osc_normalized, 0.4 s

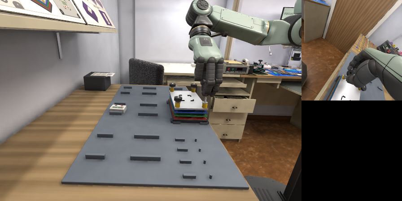R 473 170 124, -1 2 -100, -17 99 2, 16, tips 20 38 149, 31 75 150, 8 73 149, -13 51 67. Base. Camera 570 716 281, 14 -92 -36, -99 -16 3

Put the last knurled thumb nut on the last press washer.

[0.004, -0.005, -0.019, -0.010, 0.008, 0.015, 0.97, -0.009, 0.000, -0.006, 0.000, 0.000, 0.000, 0.000, 0.000, 0.000, 0.000, 0.000, 0.000, 0.000, 0.000, 0.000]
